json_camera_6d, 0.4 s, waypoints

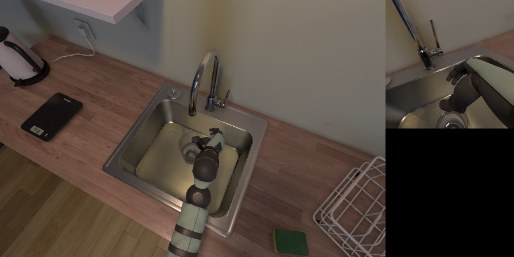R 53 27 765, -38 -20 90, 88 -39 29, 48, tips 15 15 124, 23 78 125, 5 78 125, -14 79 121, -35 79 110. Base. Head 26 61. Camera 1612, 0 -48 -88
{"arm": {"position": [0.053, 0.027, 0.765], "rotation": [-0.295, -0.901, -0.319, 0.876, -0.388, 0.286], "gripper": 0.048, "thumb": [0.015, 0.015, 0.124], "index": [0.023, 0.078, 0.125], "middle": [0.005, 0.078, 0.125], "ring": [-0.014, 0.079, 0.121], "little": [-0.035, 0.079, 0.110]}, "base": [0.000, 0.000, 0.000], "head": [0.455, 1.070]}

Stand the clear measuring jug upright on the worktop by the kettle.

{"arm": {"position": [0.051, 0.030, 0.767], "rotation": [-0.290, -0.904, -0.315, 0.879, -0.382, 0.286], "gripper": 0.048, "thumb": [0.015, 0.016, 0.124], "index": [0.024, 0.079, 0.125], "middle": [0.005, 0.078, 0.125], "ring": [-0.014, 0.078, 0.122], "little": [-0.035, 0.078, 0.110]}, "base": [0.000, 0.000, 0.000], "head": [0.456, 1.070]}
